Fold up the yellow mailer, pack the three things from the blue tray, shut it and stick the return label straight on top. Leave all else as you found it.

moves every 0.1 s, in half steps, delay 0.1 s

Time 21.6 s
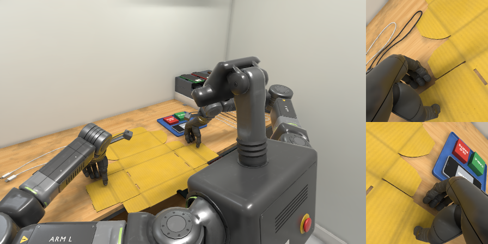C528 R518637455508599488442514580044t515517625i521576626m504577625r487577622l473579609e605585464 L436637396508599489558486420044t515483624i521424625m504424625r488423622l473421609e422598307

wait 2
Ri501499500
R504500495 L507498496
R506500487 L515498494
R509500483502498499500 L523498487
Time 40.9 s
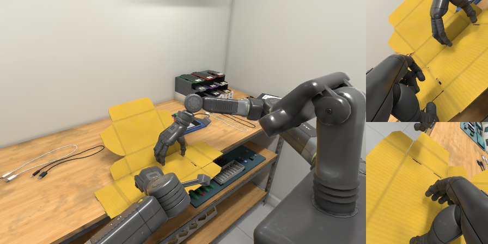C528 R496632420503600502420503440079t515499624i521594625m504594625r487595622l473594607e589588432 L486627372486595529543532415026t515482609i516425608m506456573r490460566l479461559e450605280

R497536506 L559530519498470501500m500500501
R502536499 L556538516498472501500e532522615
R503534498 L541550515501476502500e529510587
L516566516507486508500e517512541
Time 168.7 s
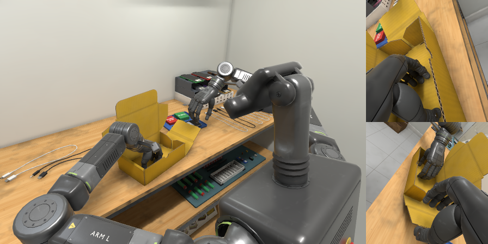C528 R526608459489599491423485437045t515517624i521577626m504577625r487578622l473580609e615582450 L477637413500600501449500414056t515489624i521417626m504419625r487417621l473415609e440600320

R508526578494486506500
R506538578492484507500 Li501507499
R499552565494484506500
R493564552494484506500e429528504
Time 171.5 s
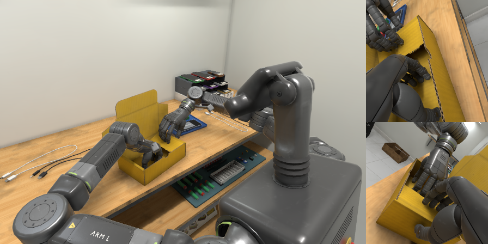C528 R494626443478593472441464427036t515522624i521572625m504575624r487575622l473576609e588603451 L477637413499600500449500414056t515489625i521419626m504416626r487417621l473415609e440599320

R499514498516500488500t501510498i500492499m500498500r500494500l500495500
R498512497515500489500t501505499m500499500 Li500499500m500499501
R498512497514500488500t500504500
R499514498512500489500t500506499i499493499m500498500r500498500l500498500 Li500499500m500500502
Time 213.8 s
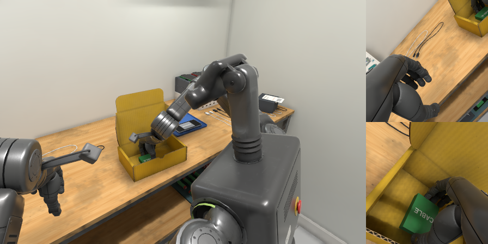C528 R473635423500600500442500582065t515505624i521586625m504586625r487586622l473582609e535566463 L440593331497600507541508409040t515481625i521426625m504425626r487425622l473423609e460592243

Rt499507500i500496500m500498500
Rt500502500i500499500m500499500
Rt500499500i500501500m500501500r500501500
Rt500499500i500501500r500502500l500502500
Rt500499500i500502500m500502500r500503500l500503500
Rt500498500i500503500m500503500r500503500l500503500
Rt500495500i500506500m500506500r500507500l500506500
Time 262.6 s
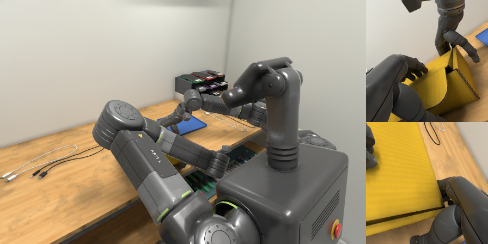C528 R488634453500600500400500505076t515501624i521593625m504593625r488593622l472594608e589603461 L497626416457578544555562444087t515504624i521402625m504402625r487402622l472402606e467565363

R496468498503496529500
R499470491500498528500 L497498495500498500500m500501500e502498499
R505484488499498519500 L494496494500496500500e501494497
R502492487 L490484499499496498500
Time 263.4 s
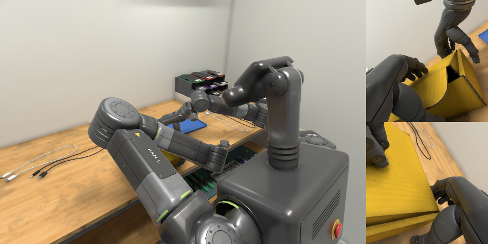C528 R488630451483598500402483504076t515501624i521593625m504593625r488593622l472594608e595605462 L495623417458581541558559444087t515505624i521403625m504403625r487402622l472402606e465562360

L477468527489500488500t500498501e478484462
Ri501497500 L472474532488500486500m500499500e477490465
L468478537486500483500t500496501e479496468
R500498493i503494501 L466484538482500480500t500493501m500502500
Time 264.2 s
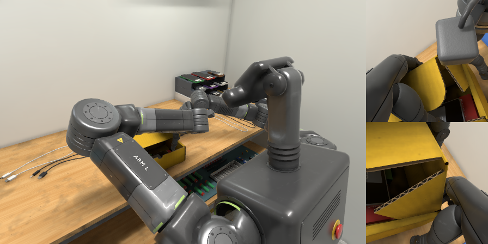C528 R488630452483599500402483505078t515501624i519596624m504593625r488593622l472594608e595605462 L487613428474593525566536434094t515508623i521401625m504399625r487398621l473400604e458559348

Ri504491502 Lt501489503i500504501r500506501l499503502
Lm500507501r500506501
Lt500491502r500506501
Lt500495501m500503500r500504501l500501501
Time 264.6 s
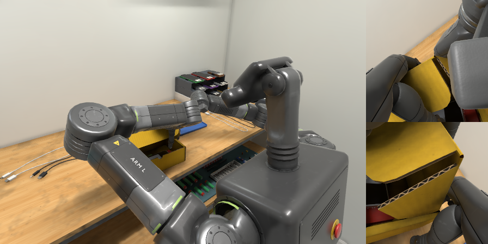C528 R487629452482598500402482505076t515501624i522591626m504593625r488593622l472594608e595605462 L485614430481596519568527432087t515504625i521403626m504401625r487401621l472403606e456561348

R501500495 Lt501492501i500504501
Ri501496500 L500506496499498498500t501487501i500507501m500504500
Ri501497500 L505502488506500506500t501486501i500508501l500498499
L513500479514500513500t501490501m500506501
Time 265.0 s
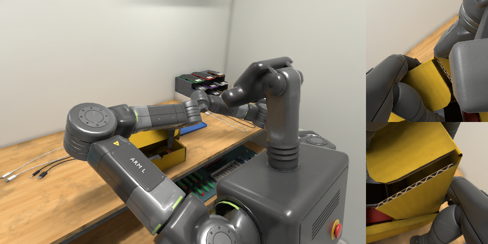C528 R488629452482598500402482505075t515501624i522590626m504593625r488593622l472594608e595605462 L485614430481596519568527432082t515500625i521404626m504402625r487401621l472404606e456561348

Ri500499500 L522500466519500517500t500496500i500504500m500503500r500501500l500498499
Ri499503500 L529500462520500519500t499501500i500501500m500501500r500501500l500497499e515486510
Ri498504499 L530504460516500516500t498504500i500498500m500499500e516484512
L529498458511500512500t499504500m500498500
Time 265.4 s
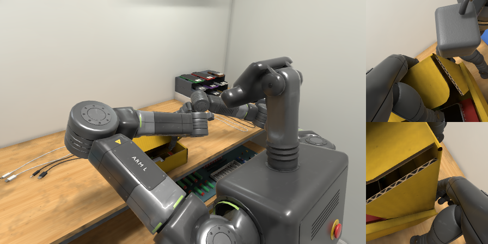C528 R488630451482598500402482504074t515501624i522588626m504593625r488593622l472594608e595605462 L488615425471591529564541436075t516496625i521407626m504405625r487404622l472400605e458559349

Ri499502500 L529476458t499502500r500499500l500501501
Ri500501500 L528450456500500500500i500503500m500502500
L529430453t500495500i500506500m500504500
L532430451t500503499i500498499m499500500l500501500e518450467
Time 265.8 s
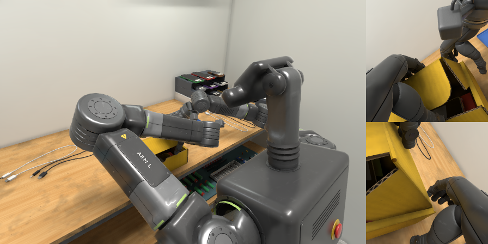C528 R488630451482598500402482504076t515501624i521592625m504593625r488593622l472594608e595605462 L494611418466588534562548438082t515501625i521405626m504403625r487402622l472401605e460555349

L536454449m500498500e531440470
L538478446m500498500e535448480
L536494447e526468492
L524498465e514486501
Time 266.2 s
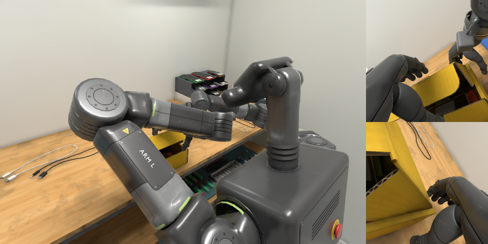C528 R488630451482598500402482504076t515501624i521592625m504593625r488593622l472594608e595605462 L500601409467588534562548438085t515503624i521403625m504403625r487402622l472402605e465545343

hold
L501498497
R501498497 L501498497500500500500
L506496490e505492497
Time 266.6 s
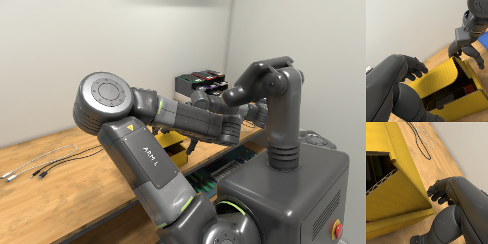C528 R488630451482598500402482504076t515501624i521592625m504593625r488593622l472594608e595605462 L503601405467588534562547438085t515503624i521403625m504403625r487402622l472402605e467543343

R501498497 L511496482500500500500e515484494
L512498484e513484495
hold
L501498497
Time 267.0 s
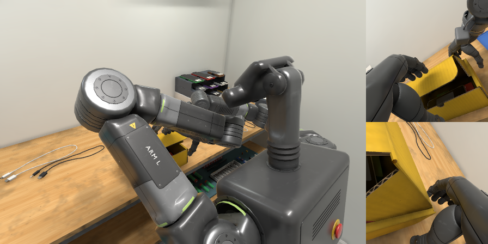C528 R488630451482598500402482504076t515501624i521592625m504593625r488593622l472594608e595605462 L504601403467588534562547438085t515503624i521403625m504403625r487402622l472402605e469541342

hold
hold
hold
hold
R501496497 L502496496
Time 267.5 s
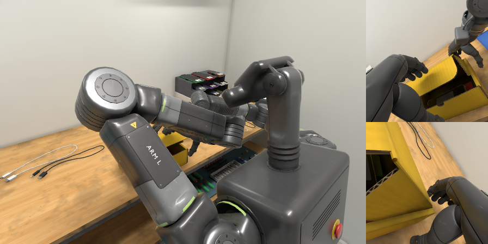C528 R488630451482598500402482504076t515501624i521592625m504593625r488593622l472594608e595605462 L505601402467588533562547438085t515503624i521403625m504403625r487402622l472402605e469541342

hold
hold
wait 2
R499498498 B499500500
R497498502 B497500500
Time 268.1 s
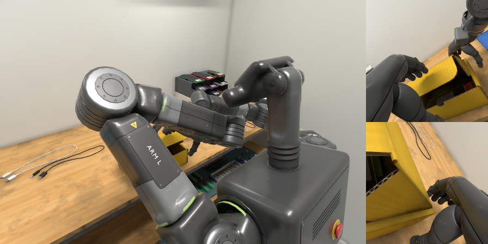C528 R488630451482598500402482504076t515501624i521592625m504593625r488593622l472594608e595605462 L505601402467588534562547438085t515503624i521403625m504403625r487402622l472402605e469540342

R492498507 B494500500
R490496510 B491500500
R485496513 B489500500
R482496517 B488500500
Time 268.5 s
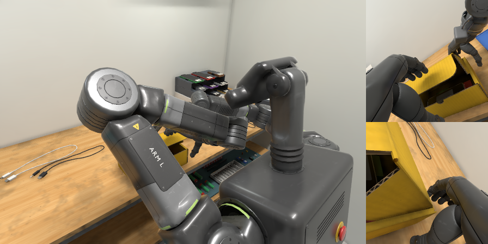C528 R488630451482598500402482504076t515501624i521592625m504593625r488593622l472594608e596605460 L507601400467588533562547438085t515503624i521403625m504403625r487402622l472402605e471540340

R480498521 B486500500
R479498524 B485500500
R479498524 B484500500
R479496524 B484500500
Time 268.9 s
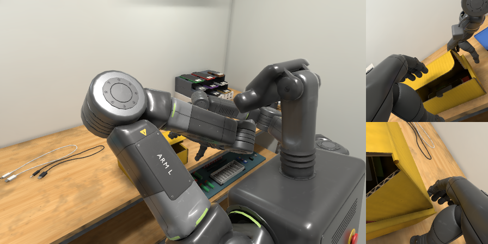C528 R488630451483598500402483504076t515501624i521592625m504593625r488593622l472594608e596605455 L510601396467588533562547438085t515503624i521403625m504403625r487402622l472402605e475540336

R478498522 B485500500
R478498522 B486500500
R481498520 B487500500
R485498518 B489500499
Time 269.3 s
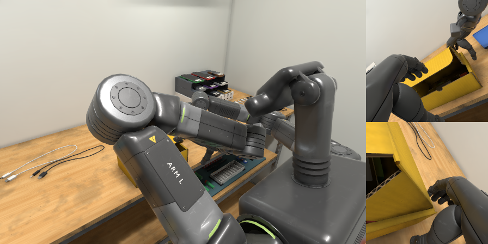C528 R488630451483598500402483504076t515501624i521592625m504593625r488593622l472594608e596605449 L515601391467588534562547438085t515503624i521403625m504403625r487402622l472402605e479540331

R487496514 B491500499
R492496509 B493500500
R493498504
hold
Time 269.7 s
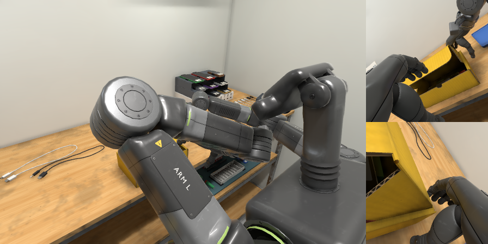C528 R488630451482598500402482504076t515501624i521592625m504593625r488593622l472594608e596605446 L517601388467588534562547438085t515503624i521403625m504403625r487402622l472402605e481540328

hold
hold
hold
hold
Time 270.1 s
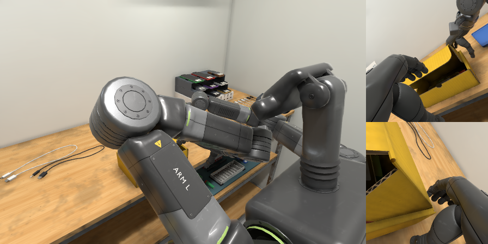C528 R488630451482598500402482504076t515501624i521592625m504593625r488593622l472594608e595605446 L517601388467588533562547438085t515503624i521403625m504403625r487402622l472402605e481541328

hold
hold
R501498497 L497504499501498502500
R499498491500494500500 L487530505505486504500e519506533
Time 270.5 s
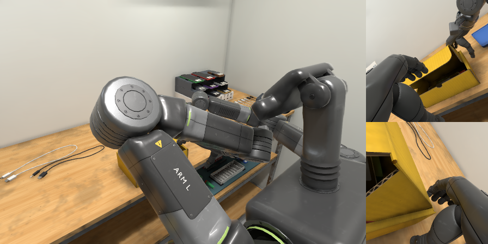C528 R488630451482598501402482504076t515501624i521592625m504593625r488593622l472594608e596605446 L517601388467588534562547438085t515503624i521403625m504403625r487402622l472402605e482540328

R500498484502488499500 L475562510508474509500e550500559
R501500478 L465584516510466513500e566512582
R506500478 L460584519511466515500e556528585
R504498484 L451568524508476509500
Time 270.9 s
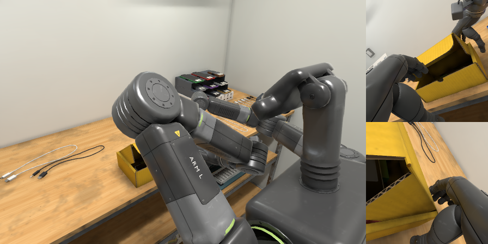C528 R488630448483598500402483499076t515501624i521592625m504593625r488593622l472594608e595605445 L511613391456584531568554451085t515503624i521403625m504403625r487402622l472402605e489541337

L440552528
L430540531
L431536533499500498500e448536491
L442530536493500488500e446528478
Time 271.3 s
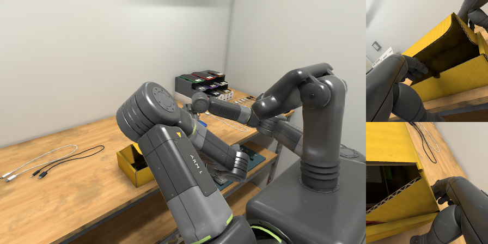C528 R488630447483599500401483499076t515501624i521592625m504593625r488593622l472594608e596605446 L499623397451582530570557458085t515503624i521403625m504403625r487402622l472402605e488548345

L453524539485500474500
L466518533481500467500
L475520528481502467500
L484518521484502472500
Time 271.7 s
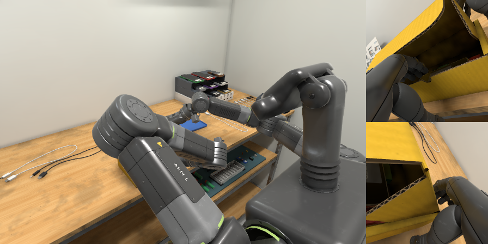C528 R488630447483599500402483499076t515501624i521592625m504593625r488593622l472594608e596605446 L491629403465591521578541453085t515503624i521403625m504403625r487402622l472402605e478553339

L489516513486500476500
hold
hold
Ri500500501
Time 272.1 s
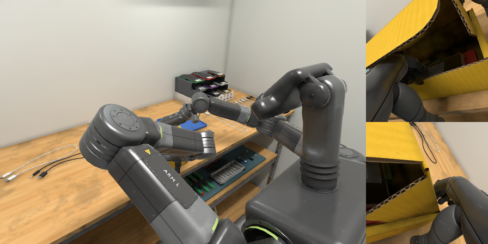C528 R488630447483599500401483499076t515501624i521592625m504593625r488593622l472594608e596605446 L490632406478597513583526450085t515503624i521403625m504403625r487402622l472402605e473556336

L501498497500500500500
hold
hold
L500506500499500498500
Ri501498500 L500514500498500497500
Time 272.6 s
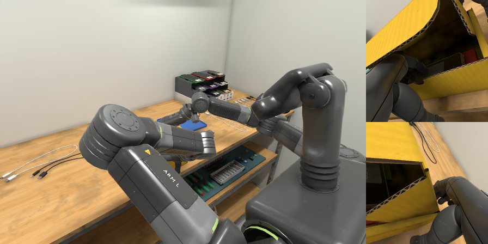C528 R488630447483599500402483499077t515501624i521593626m504593625r488593622l472594608e596605446 L490632406478597513583526450085t515503624i521403625m504403625r487402622l472402605e473556336

L499514498
hold
Ri500498499
hold
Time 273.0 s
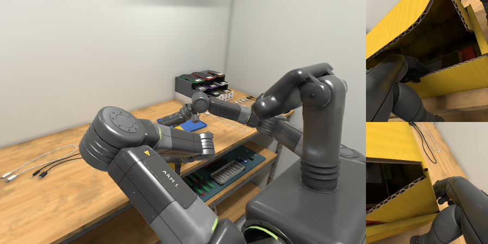C528 R488630447483599500401483499076t515501624i521592625m504593625r488593622l472594608e596605446 L490634406479597513583525450086t515503624i521403625m504402625r487402622l472402605e472557336

hold
R501498497 L494500506
L487500514
Ri500500501 L482500522e499504503
Ri500501501 L481500520e499504503
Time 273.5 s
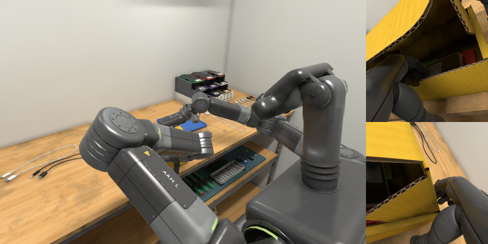C528 R488630447483599500401483499076t515501624i521591625m504593625r488593622l472594608e596605446 L488634408479597512583525450086t515503624i521403625m504402625r487402622l472402605e472558336

L487500514e499504503
Le499504503
Lm500500501
hold
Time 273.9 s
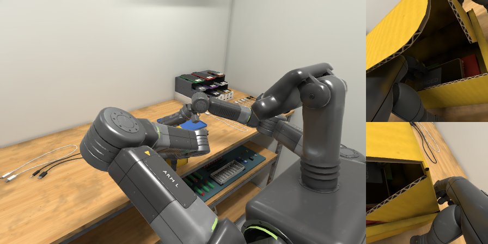C528 R488630447483599500401483499076t515501624i521593626m504593625r488593622l472594608e596605446 L486634410479597512583525450086t515503624i521403625m504403625r487402622l472402605e472558337

Ri501499500
L501496497t500497500i500503500m500501500r500503500l500502502
L502486496t501488501i500508501m500503500
L503482494500502500500t501476501i499514502m500507500r500506500l500506503
L504482491502506499500t502461496i499522500m500512499r500507500l500506503
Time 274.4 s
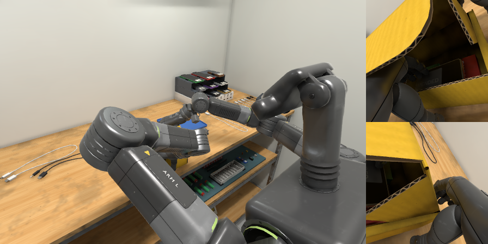C528 R488630447483599500401483499076t515501624i521592626m504593625r488593622l472594608e596605446 L486633410479597512583524450075t515496625i521408626m504404625r487405622l472404606e472558336

L503490489502510499500t503455488i499526497m500516498r500507500l500507502
L501492490501512502500t499512499i501495499m500501500r500502500l501500500
L499492494502512503500i501491500m500501501r500506500l500503500
R501498495500498500500i501498500 L500492493501512502500i501495501m500505501r500511500l500508500
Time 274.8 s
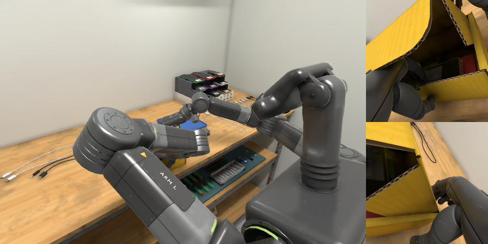C528 R488630447483599500401483499076t515501624i521593625m504593625r488593622l472594608e596605446 L487631409479597514580525445039t515474623i521423625m504415625r487412622l473409608e471557333

L501494490502512499500i500510500m500512500r500512500l500514501
L501494490501512502500i500512500m500512500r500512500l500513500
L501494490501512502500i500513500m500512500r500512500l500512500
L502494492501512502500i500506500m500512500r500512500l500511500
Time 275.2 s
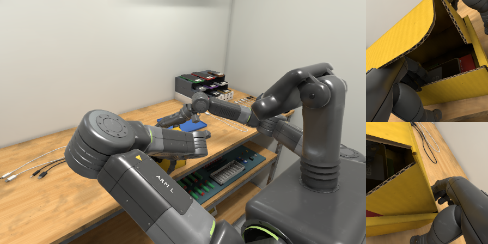C528 R488630447483599500401483499076t515501624i521591625m504593625r488593622l472594608e596605446 L487630407480597516575526440049t515491624i521428626m504426625r487425622l473423609e469556330

Ri500501500 L501494490501512502500i500506500m500505500r500506500l500505500e491496480
L501494490501512502500i500504500m500506500r500505500l499500500e492498482
L501494490500512500500t501480498i499510497m500504498r500503500l500501500e491498480
L502494492502512499500t503461492i499518493m500509496e491500480
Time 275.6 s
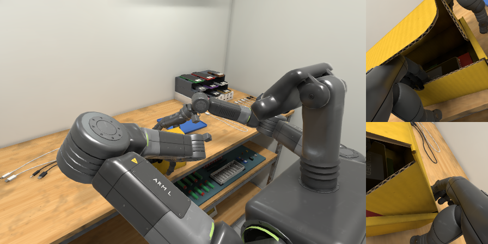C528 R488630447483599500401483498076t515501624i521592625m504593625r488593622l472594608e596605446 L487630406480596518570527434040t515491624i521437626m504436626r487435622l473431609e467556326

L500496493503510501500t505450482i499523489m501513494l500503500
Lt504464484i499520491m501512496r500509500l500503500
Lt503476489i499520492m500510498r500512500l500503500
L501496497500500500500t503478490m500510498r500511499
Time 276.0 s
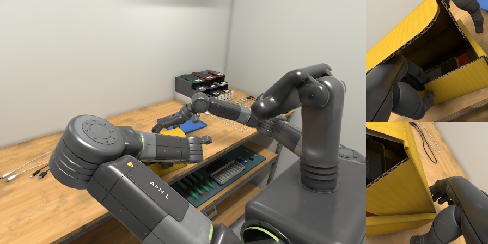C528 R488630447483599500401483498076t515501624i521592625m504593625r488593622l472594608e596605446 L487630405481596520565528430000t516460619i520449622m505445622r487440622l473433609e466556323

Lt503480491i498519493m500511497r501508497l500502500
Lt502485494i499515495m501508498r501507497l500502500
L501500497t501490497i499511496m501505499r501505498
Lt501492498i499510496m501504499r501504498
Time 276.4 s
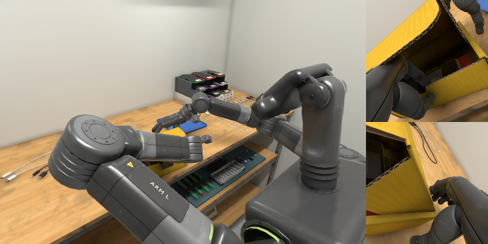C528 R488630447483599500401483498076t515501624i521592625m504593625r488593622l472594608e596605446 L487629405481596521565528429000t516463621i519451625m504448624r487445623l472437609e466555323

Lt501494498i500509496m500503499r501503499l500501500
hold
Li501508497m500502499r500502499l500501500
Lt501494498i501507497l500501500
Lt501491498i500510496m500506499
R499496498497500499500 L502500499497500499500l500501500
R498496504493500495500 L498492501491500496500t501492498
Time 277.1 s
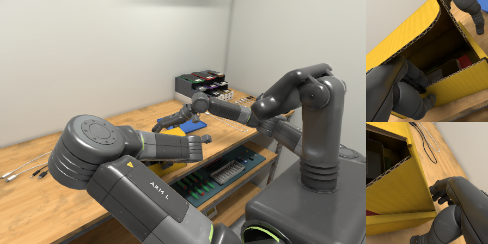C528 R488630447483599500401483498076t515501624i521592625m504593625r488593622l472594608e596605446 L487629405481596521565528430000t516465622i522452625m504449625r487446623l472439609e466555323

R493496508488500491500 L496484505486500492500l500501500
R491498512484500488500 L493472511481498488500m500505497r500501500
R490498510480500486500 L492464514480498486500
R493498511478500485500 L490462515479500484500
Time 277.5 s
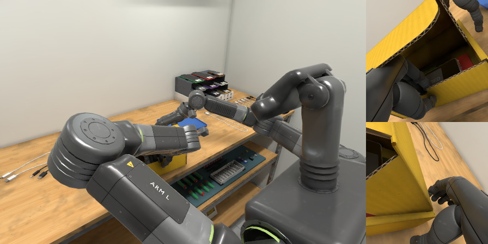C528 R487630449489599491401489500076t515501624i521592625m504593625r488593622l472594608e592605445 L486626406487599511567517428000t516466623i522454624m504451626r487446623l472440609e466554322

R493498511478500485500 L490464515479500484500
R494500510480500486500 L487468514480500486500m501504498r501504498l501501500e508494509
R495500507484500488500 L492472514482500489500e511494515
R498498504486500492500 L494478510486500492500e508498514
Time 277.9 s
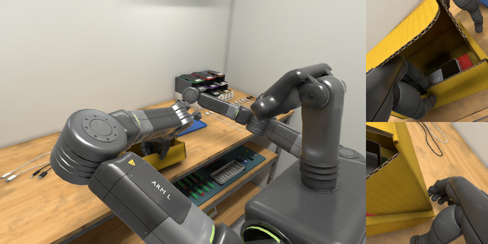C528 R486630450497598479400498500076t515501624i521592625m504593625r488593622l472594608e584603442 L485621409496600499568502427000t516466623i522453624m504451625r487447622l472440609e467553322

R498498501490500494500 L497484506492500493500e504502511
L498490504495500496500r500502499
hold
hold
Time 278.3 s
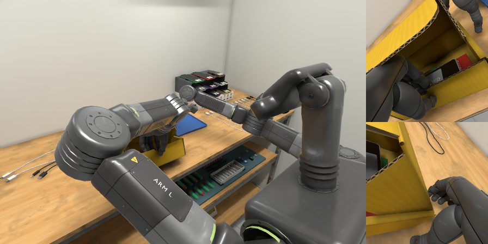C528 R485630451502596471400502500076t515501624i521592625m504593625r488593622l472594608e580601440 L484618410501600492568493427000t516466623i522453624m504451625r487448622l473441609e469552324

R502500499 Lt502490497r500501500
hold
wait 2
R502498499 L500498500m500505497
hold
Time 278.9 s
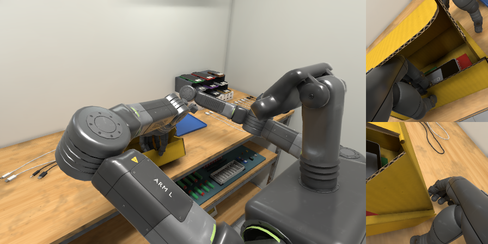C528 R485630451502596472400502500076t515501624i521592625m504593625r488593622l472594608e580601440 L484618410501600492568493427000t517466623i522453624m504451625r487447622l473441609e469552324

hold
R502498499
hold
hold
R500498500 L498492501497500499500t502483494i498512494m501507496l500501500
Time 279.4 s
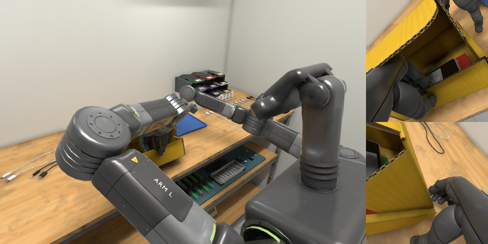C528 R485630451502596472400502500076t515501624i521592625m504593625r488593622l472594608e580601440 L484618411501600492568493427000t517466623i522453624m504451625r487448622l473441609e469552324

R496498505 L496486505493500495500t502482494i498513494
R493498508 L494482510489500493500t503480493i498514493m501509495r500500501
R493498511 L493482511488500491500i500514494l500501500
R496498509 L491482512486500492500t503481493r500501500
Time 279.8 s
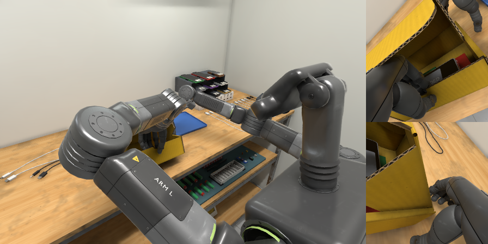C528 R484631453502596472400502500076t515501624i521592625m504593625r488593622l472594608e578601439 L483616412504599487567487427000t516465623i520453624m503451625r487447623l473442609e469553326

R499496503 L491482512486500492500t503482493r501506497
L494486510490500494500t503483494r501506497l500501500
Lt503481493r501504498
Lt503482494r500502499
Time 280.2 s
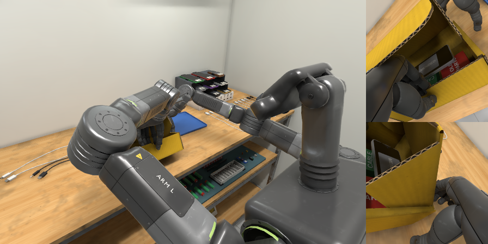C528 R484630454502596472400502500076t515501624i521592625m504593625r488593622l472594608e576600439 L481614414509597479566478428000t516466623i520454624m503452625r487449622l473443609e470554330

L501496497
hold
Lt503480493l500501500
hold
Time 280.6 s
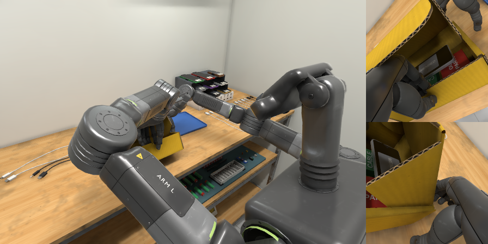C528 R484630454502596472400502500076t515501624i521592625m504593625r488593622l472594608e577600439 L481614414510597479566478428000t516466623i520454624m503452625r487450622l473443609e470554330

L502498496504500502500r500501500
L507506489509498508500t502481493m502508495l500501500
L511514480517498513500
R503496494506500503500 L517522474523500517500
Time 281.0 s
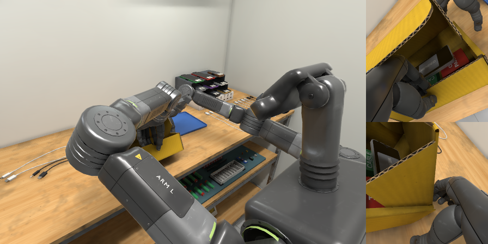C528 R484630454502596472400502500076t515501624i521592625m504593625r488593622l472594608e577600439 L482615413507598482567482428000t516466623i520454624m504452625r487449622l473444609e470554329

R507496489514500508500 L517526474526500517500e492490470
R511496487519500512500 L517530474526500517500e496490477
R511498487517500513500 L518530476526500517500e498494485
R511496487517500513500 L517532477526500517500t503480492r500501500l500501500e496502493
